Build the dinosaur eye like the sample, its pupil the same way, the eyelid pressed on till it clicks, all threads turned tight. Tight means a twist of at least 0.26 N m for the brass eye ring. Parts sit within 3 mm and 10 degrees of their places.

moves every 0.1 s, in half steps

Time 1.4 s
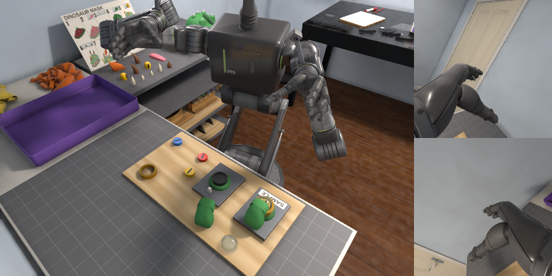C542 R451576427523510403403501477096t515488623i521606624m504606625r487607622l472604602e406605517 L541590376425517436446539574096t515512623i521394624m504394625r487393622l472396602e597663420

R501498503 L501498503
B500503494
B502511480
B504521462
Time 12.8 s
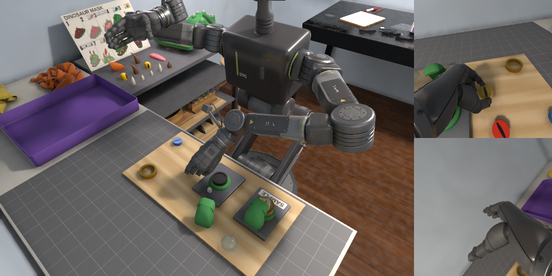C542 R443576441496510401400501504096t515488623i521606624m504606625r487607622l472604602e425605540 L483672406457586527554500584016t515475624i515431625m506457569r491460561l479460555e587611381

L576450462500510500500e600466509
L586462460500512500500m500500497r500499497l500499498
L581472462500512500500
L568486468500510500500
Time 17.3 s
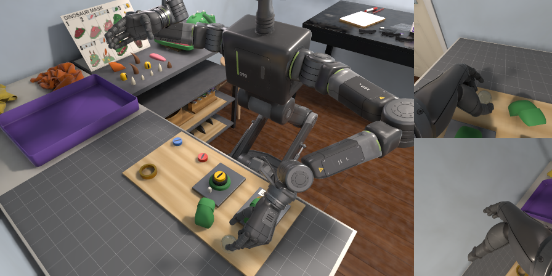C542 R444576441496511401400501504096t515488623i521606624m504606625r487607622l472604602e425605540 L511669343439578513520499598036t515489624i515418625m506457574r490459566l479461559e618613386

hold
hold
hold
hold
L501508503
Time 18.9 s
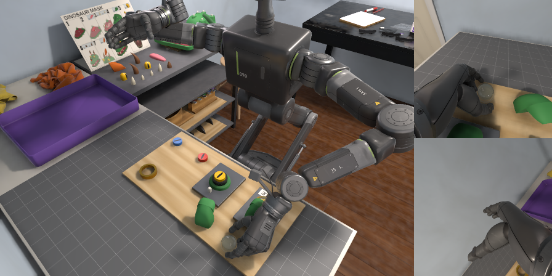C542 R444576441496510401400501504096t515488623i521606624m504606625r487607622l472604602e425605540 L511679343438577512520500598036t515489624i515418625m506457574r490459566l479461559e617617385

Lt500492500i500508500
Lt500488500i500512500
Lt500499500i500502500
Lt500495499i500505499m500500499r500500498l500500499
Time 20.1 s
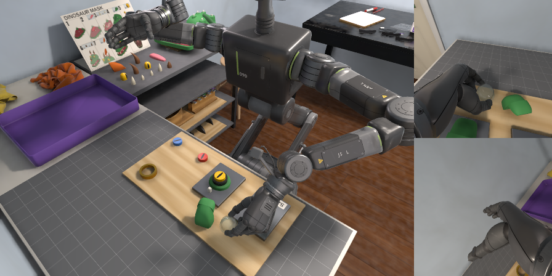C542 R444576441496510401400501504096t515488623i521606624m504606625r487607622l472604602e425605540 L510664351439578516525500597023t515480624i515427625m506456567r490460559l479460553e621612387

L491464611500522500500e518484510
L490478617500524500500m500500497r500499498
L488484618500524500500m500499498r499499498l500499499
L490496617501524498500
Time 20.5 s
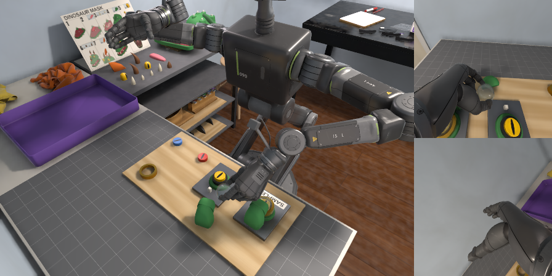C542 R444576441496510401400501504096t515488623i521606624m504606625r487607622l472604602e425605540 L508660375442578525540501592023t515480624i516427625m506456564r490458557l479459552e624610389

L490498606500522500500
L491504594502520501500m500499499r500499499l500499499
L494514576502516501500
L496522557500512500500
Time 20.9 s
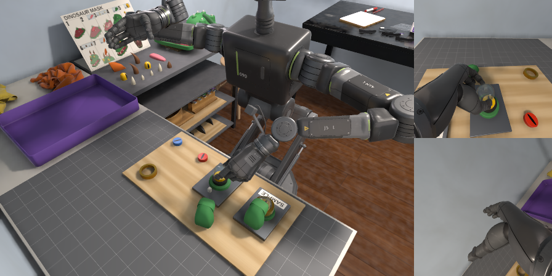C542 R444576441496510401400501504096t515488623i521606624m504606625r487607622l472604602e425605540 L507662392446578532551500586024t515480624i516427625m506455563r490457556l478458551e623612388

L497526533500506500500
L498522514e489502495
L500514504
hold
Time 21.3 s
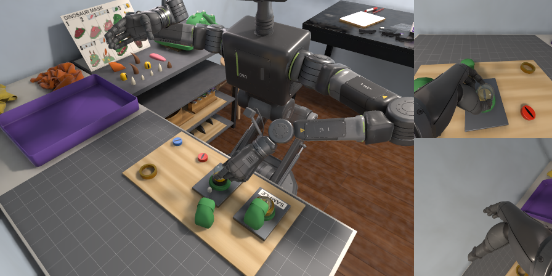C542 R444577441496511401400501504096t515488623i521606624m504606625r487607622l472604602e425606539 L506666395446578533552500585024t515480624i516427625m506455563r490457556l478458551e621613387

hold
hold
hold
L501500498502500501500
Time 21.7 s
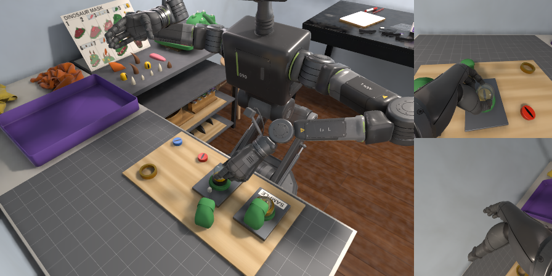C542 R444576441496510401400501504096t515488623i521606624m504606625r487607622l472604602e425605539 L506666395446578533553500585024t515480624i516427625m506455563r490457556l478458551e621613387

L501502498503500503500
L503506497503500503500
L503506499
L502508501
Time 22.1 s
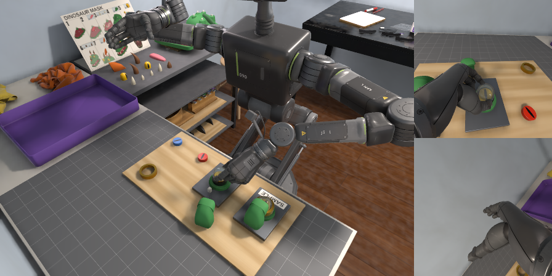C542 R444576441496510401400501504096t515488623i521606624m504606625r487607622l472604602e425605540 L506667394445576534553500585024t515480624i516427625m506455563r490457556l478458551e622614388

L499508502
L499508502
L499508502
L501506503
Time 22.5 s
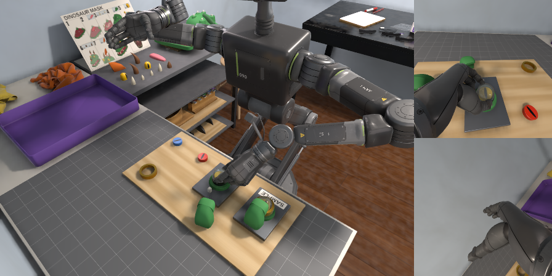C542 R444576441496510401400501504096t515488623i521606624m504606625r487607622l472604602e425605540 L506669394445576534553500585024t515480624i516427625m506455563r490457556l478458551e622615387

L501504503
L502500501
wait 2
Lt500494499i500506499
Lt501500500i500501500
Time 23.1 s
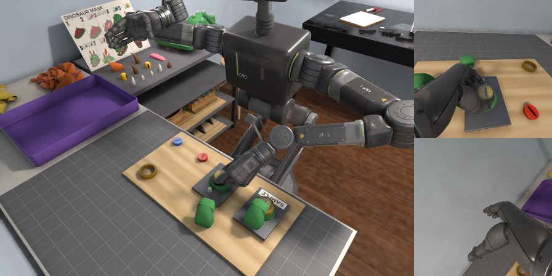C542 R444576441496510401400501504096t515488623i521606624m504606625r487607622l472604602e425605540 L506670394445576534553500585024t515480624i516427625m506455563r490457556l478458551e622615387

L499496502t500501500i500499500
L499492502t500501500i500498500
L499480502t500502500i500498500
L494470504499500497500t500503500i500497500
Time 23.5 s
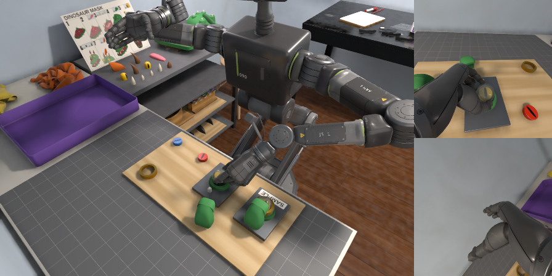C542 R444576441496510401400501504096t515488623i521606624m504606625r487607622l472604602e425605540 L506669394445576534553500585027t515482624i515424625m506455563r490457556l478458551e622615387

L472462510495500491500t500508500i500492500m500501504r500501504l500501503
L445462518491500485500t500513500i500487500m500502507
L419470523485502479500m500502507r500503504l501502506e380448472
L400480526483502473500t500506500m500500506r500501505l500501504e346440479
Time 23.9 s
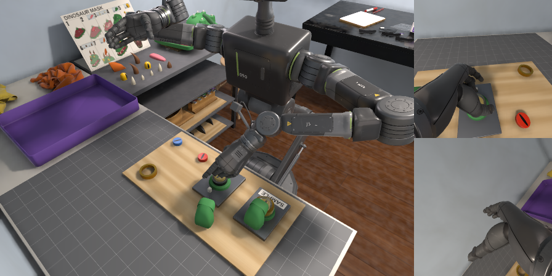C542 R444576441496511401400501504096t515488623i521606624m504606625r487607622l472604602e425605539 L497662397452583530553500585044t515494624i515412625m506457569r490459560l478460554e608608383

L393488529482500471500m500500505r500501505l500500503e334438494
L392490531482498471500r500500504l500500502
L392494531480500470500
L392496531480500470500r500500502
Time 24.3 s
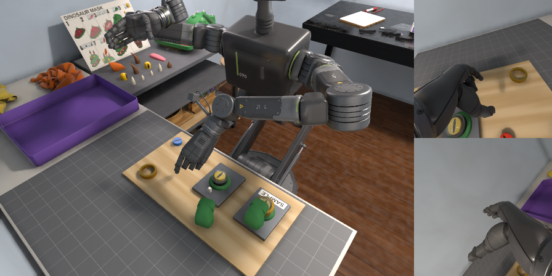C542 R444577441496511401400501504096t515488623i521606624m504606625r487607622l472604602e425605540 L476661401471594519553499585047t515496624i515411625m506457574r490460565l478460558e575597385

L394500530481500473500r500500501l501500501e345474559
L394502530481500473500e354486569
L400506528482502475500e370498574
L412514524484500476500l500501501e382514576
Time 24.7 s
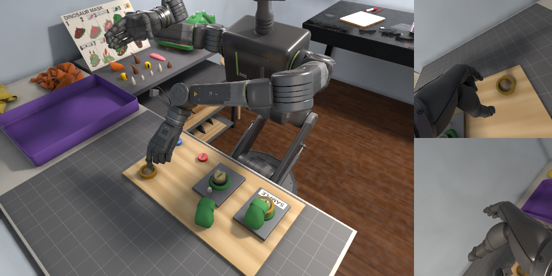C542 R443577441496510401400501504096t515488623i521606624m504606625r487607622l472604602e425605540 L455662407490599507553499585047t515496624i515411625m506457574r490460566l479460559e546594397

L434522518488500482500e410520564
L453530513490500487500
L478534506
L491528501
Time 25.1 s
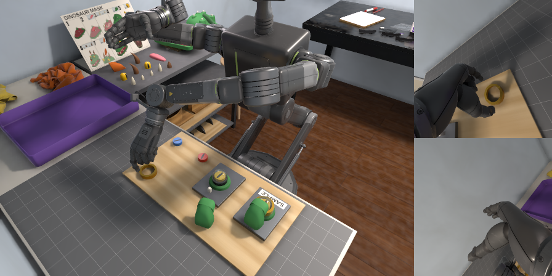C542 R443576441496510401400501504096t515488623i521606624m504606625r487607622l472604602e425605539 L445668409501600500553499585047t515496624i515411625m506457574r490460566l479461560e532598408

L501516498
hold
hold
hold
Lt500501500i500499500m500500501
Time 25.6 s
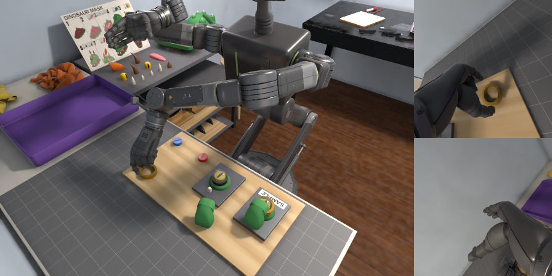C542 R444576441496510401400501504096t515488623i521606624m504606625r487607622l472604602e425605540 L444670409500600500553500585047t515496624i515411625m506457574r490460566l479461560e531600407

Lt500504501i502495501m499499512
Lt500510500i505490500m498485535
Lt500513499i506489500m499463546
Lt500512498i506490499m501443536
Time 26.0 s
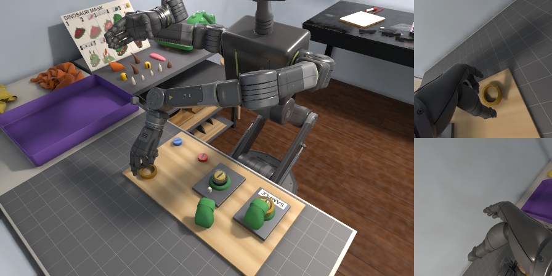C542 R443576441496510401400501504096t515488623i521606624m504606625r487607622l472604602e425605540 L444670409500600500553500585068t515505625i520401626m505443610r490460566l479461560e531600407

Li504493499m502454516
Lm501472502
hold
hold
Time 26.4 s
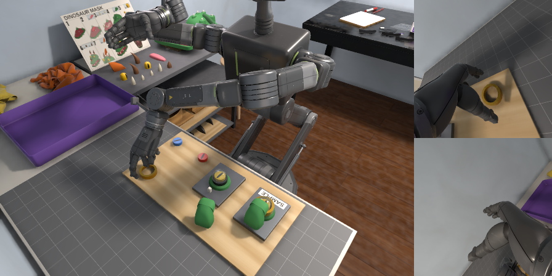C542 R443576441496510401400501504096t515488623i521606624m504606625r487607622l472604602e425605540 L444670409500600500553500585096t515512623i524395625m506395625r490460566l479461560e531600407

L502502501t500495502i500506501m500507500
L502506501t500489502i500512501m500512500e499514497
L504510502t500489501m500512500e498522495
L504512500t500489500i500506499m500505500e499526493
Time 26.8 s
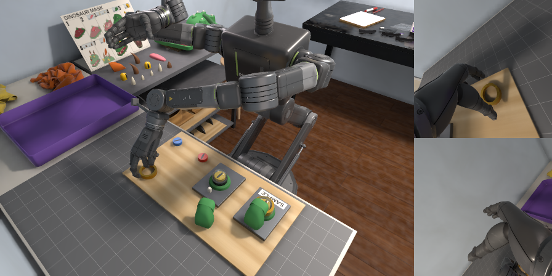C542 R443576441496510401400501504096t515488623i521606624m504606625r487607622l472604602e425605540 L444672409500600500553500585083t515504625i524407627m506405625r490460566l479461560e531602407

L503514499i500500499m500505500
L502518501i500502499
L502516501t500505499i500500499m500501500
L504514502t500499500i500505500m500504500r500500499l500499499
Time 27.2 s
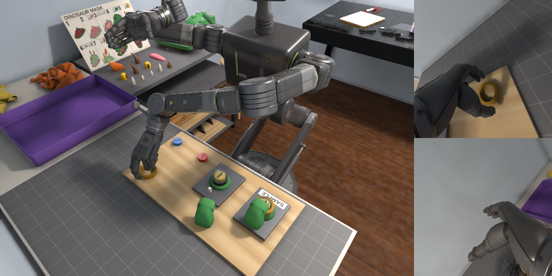C542 R443576441496510401400501504096t515488623i521606624m504606625r487607622l472604602e425605539 L444675409500600500553500585073t515498625i523409625m506410625r490460566l479461560e531605406

L503512499t500498500i500501500m500501500r500499500l500499500
L503510499t500496500i500503501m500502500
L503508499t500492500i500504500m500504499r500500498l501500498
L502504501t500500499i500499500m500499500r500501500l501501500
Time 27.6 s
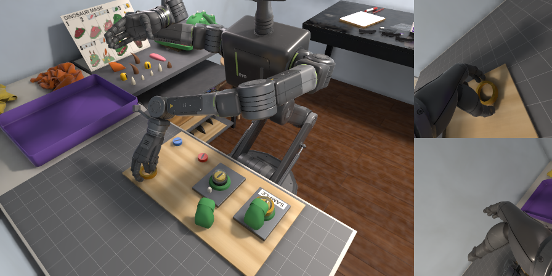C542 R443576441496510401400501504096t515488623i521606624m504606625r487607622l472604602e425605539 L444678409500600500553500585067t515494625i523413626m506412625r490459565l479460559e531607406

hold
Lt500504500i500497500
L504498500l500500501
hold
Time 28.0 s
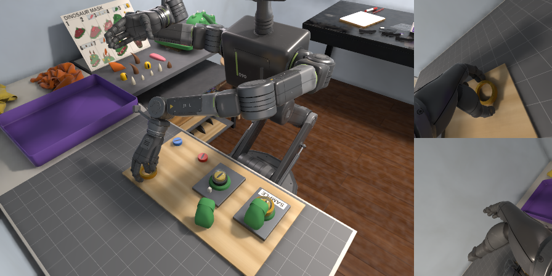C542 R443576441496510401400501504096t515488623i521606624m504606625r487607622l472604602e425605539 L444678409500600500553500585070t515496624i524411625m506411625r490460566l479461559e531607406

hold
Lt500495500i500505500m500506500
Lt500489500i500511500m500511500
Lt500489500i500511500m500512500
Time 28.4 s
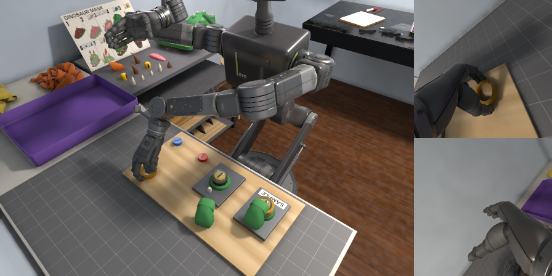C542 R443576441496510401400501504096t515488623i521606624m504606625r487607622l472604602e425605539 L444678409500600500553500585056t515489625i524418626m506418625r490460566l479461560e531607406

Lt500491500i500505500m501505500
Lt500498500i500501500m500501500
L502498501t500490499i500504500m500504499r500499498l500499498
Lt501482498i499508499m500509498r500500497l501500497
Lt501480497i499510499m500510498r500500497l501500497
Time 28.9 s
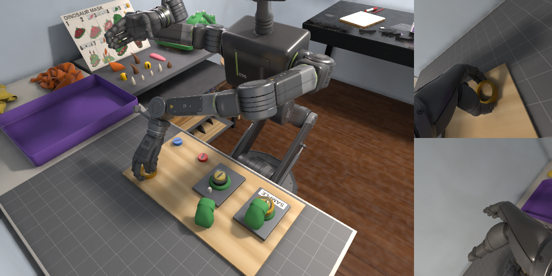C542 R443576441496510401400501504096t515488623i521606624m504606625r487607622l472604602e425605540 L444678409500600500553500585054t515488625i524420626m506419626r490460564l479461558e531607406

L504490502t501479496i499512498m500512497r500500497l501500497
L504476500500498500500t501479497r500500497
L517460496500490500500r500500497l500500498
L538450492500480500500t502479497r500500497l500500498
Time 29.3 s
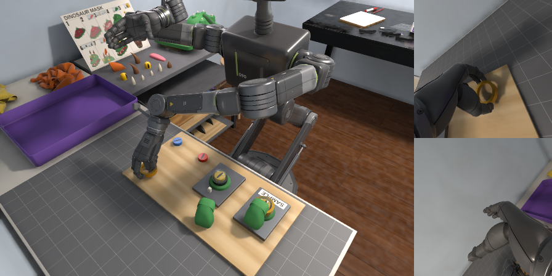C542 R443577441496510401400501504096t515488623i521606624m504606625r487607622l472604602e425605540 L445675409500600500551500586053t515488624i524421625m506420625r490460561l479461555e531605406

L564446486500464500500
L588450482500450500500i499510499r500499498l500499498e534456482
L604458478500440500500e539458479
L614464476499436497500e542464478
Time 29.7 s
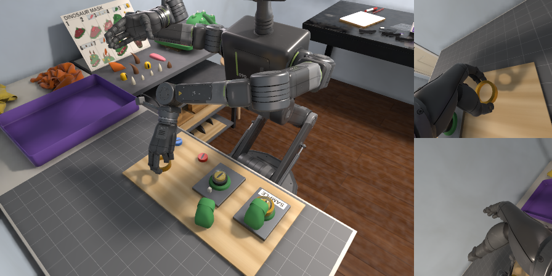C542 R444576441496510401400501504096t515488623i521606624m504606625r487607622l472604602e425605539 L461665406499600500522500598053t515488624i524421625m506420625r491460558l479460553e538597402

L615470474499434497500r499499498l500499499e545474475
L617472475501432498500e548478474
L615476474501434498500e550482473
Re500500500 L612478475501436498500r500498499l500499499e548466483
